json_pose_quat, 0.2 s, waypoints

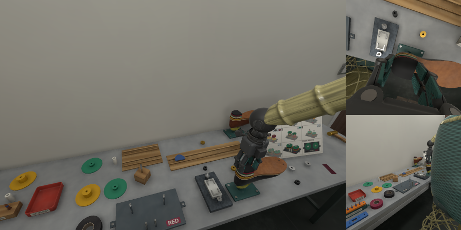R 581 -317 195, 0 0 -100, 25 -97 0, 55. Base. Camera 140 -3 737, 84 -1 -54, -2 -100 0
{"arm": {"position": [0.581, -0.317, 0.195], "rotation": [0.002, -0.992, -0.128, 0.000], "gripper": 0.055}, "base": [0.000, 0.000, 0.000]}

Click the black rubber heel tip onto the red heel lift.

{"arm": {"position": [0.581, -0.317, 0.197], "rotation": [0.002, -0.992, -0.130, 0.000], "gripper": 0.044}}
